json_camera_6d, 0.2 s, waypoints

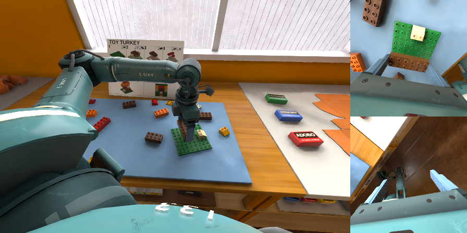R 454 102 64, 0 75 66, 79 40 -46, 110. L 35 43 485, -1 76 66, 24 64 -73, 94. Base. Head 38 41. Camera 420, 0 -75 -66
{"right": {"position": [0.454, 0.102, 0.064], "rotation": [0.613, -0.521, 0.594, 0.790, 0.404, -0.461], "gripper": 0.110}, "left": {"position": [0.035, 0.043, 0.485], "rotation": [0.971, -0.150, 0.185, 0.238, 0.638, -0.732], "gripper": 0.094}, "base": [0.000, 0.000, 0.000], "head": [0.660, 0.719]}

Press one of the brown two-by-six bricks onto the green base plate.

{"right": {"position": [0.454, 0.103, 0.064], "rotation": [0.613, -0.521, 0.594, 0.790, 0.404, -0.461], "gripper": 0.110}, "left": {"position": [0.067, 0.052, 0.494], "rotation": [0.971, -0.157, 0.182, 0.240, 0.639, -0.731], "gripper": 0.084}, "base": [0.000, 0.000, 0.000], "head": [0.659, 0.719]}
